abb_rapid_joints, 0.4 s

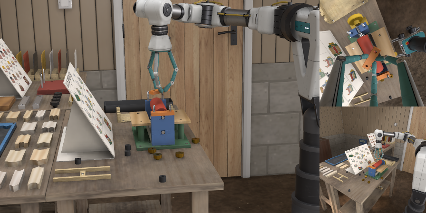R joints 95 58 -83 102 -90 100 101, 499 -260 183, 0 -5 -100, -54 84 -4, 18, tips 0 -21 200, 8 10 197, -7 10 197. Torso joints 332. Base. Camera 754 1628 588, -13 -96 -24, -99 14 -2
MoveAbsJ [94.6,58.0,-83.5,101.8,-89.6,99.7,101.1], vmax, fine, tool0;
g_MoveTo 18.4;
Set_thumb [0.0,-21.2,199.5];
Set_index [7.7,10.4,196.9];
Set_middle [-7.2,10.4,196.6];
Set_torso [331.7];
Set_base [0.0,0.0,0.0];

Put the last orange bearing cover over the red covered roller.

MoveAbsJ [95.2,66.7,-84.2,97.0,-91.5,99.8,118.1], vmax, fine, tool0;
g_MoveTo 3.5;
Set_thumb [0.0,-7.1,195.5];
Set_index [3.4,0.5,193.9];
Set_middle [-3.3,1.4,194.3];
Set_base [0.0,-0.1,0.0];
